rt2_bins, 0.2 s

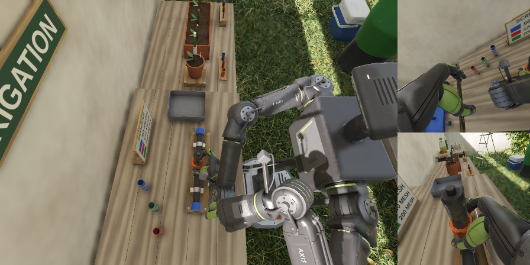R 494 -2 110, 62 -33 -71, -45 -89 1, 70, tips 15 4 124, 23 90 125, 6 89 125, -10 40 66, -21 39 59. L 418 219 363, 0 0 -100, -99 -17 0, 68, tips 15 -6 125, 24 -88 126, 7 -88 125, -10 -40 66, -22 -39 59. Base. Camera 504 276 983, -1 -44 -90, -100 1 1

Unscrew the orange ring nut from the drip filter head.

0 128 128 128 128 128 127 68 128 128 128 128 128 128 128 128 128 128 128 128 128 128 128 128 128 128 128 128 128 74 128 128 128 128 128 128 128 128 128 128 128 128 128 128 128 128 128 128
